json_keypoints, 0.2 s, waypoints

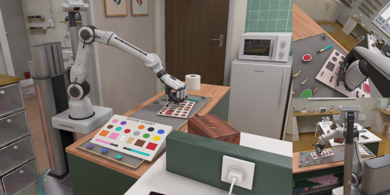R 658 177 22, 2 2 -100, 100 6 2, 0, tips 24 56 154, 27 74 155, 9 62 105, -14 57 94, -30 55 85. Base. Camera 1099 -1121 535, -42 85 -33, 90 43 -4
{"arm": {"points": [656.2, 174.7, 141.5, 648.4, 176.2, 21.3, 668.3, 177.4, 21.7], "thumb": [23.9, 55.6, 153.5], "index": [26.7, 74.3, 155.1], "middle": [9.2, 61.6, 105.1], "ring": [-13.8, 57.4, 94.0], "little": [-30.5, 55.4, 84.6]}, "base": [0.0, 0.0, 0.000]}

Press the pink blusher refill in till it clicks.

{"arm": {"points": [654.5, 175.1, 134.9, 645.1, 175.4, 14.8, 665.0, 176.6, 15.0], "thumb": [24.9, 52.6, 154.5], "index": [25.7, 81.3, 157.1], "middle": [8.9, 62.0, 105.1], "ring": [-14.0, 57.4, 94.3], "little": [-30.2, 55.4, 84.7]}, "base": [0.0, 0.1, 0.000]}
